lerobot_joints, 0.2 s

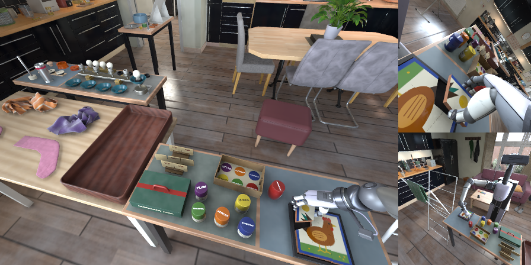R joints 115 41 20 84 -1 -45 -112, 482 -202 898, 0 0 -100, 3 100 0, 50, tips 12 8 105, 20 70 105, 5 71 105, -8 35 47. Torso joints 836. Base. Camera 125 32 1510, 64 29 -71, 41 -91 0
{"j1.pos": 114.8, "j2.pos": 40.7, "j3.pos": 19.8, "j4.pos": 84.1, "j5.pos": -1.2, "j6.pos": -45.3, "j7.pos": -112.4, "grip.pos": 62, "thumb_x.pos": 12.3, "thumb_y.pos": 8.1, "thumb_z.pos": 104.6, "index_x.pos": 19.6, "index_y.pos": 70.1, "index_z.pos": 105.3, "middle_x.pos": 5.4, "middle_y.pos": 70.9, "middle_z.pos": 105.4, "ring_x.pos": -8.4, "ring_y.pos": 35.5, "ring_z.pos": 46.9, "t1.pos": 835.6, "forward.pos": 0.0, "left.pos": 0.0, "turn_left.pos": 0.0}

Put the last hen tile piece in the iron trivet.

{"j1.pos": 113.9, "j2.pos": 39.5, "j3.pos": 20.8, "j4.pos": 85.1, "j5.pos": -3.6, "j6.pos": -47.6, "j7.pos": -116.1, "grip.pos": 43, "thumb_x.pos": 12.7, "thumb_y.pos": 23.4, "thumb_z.pos": 102.7, "index_x.pos": 19.0, "index_y.pos": 62.3, "index_z.pos": 104.6, "middle_x.pos": 5.3, "middle_y.pos": 63.5, "middle_z.pos": 104.4, "ring_x.pos": -8.4, "ring_y.pos": 35.5, "ring_z.pos": 46.8, "t1.pos": 835.6, "forward.pos": 0.0, "left.pos": 0.0, "turn_left.pos": 0.0}
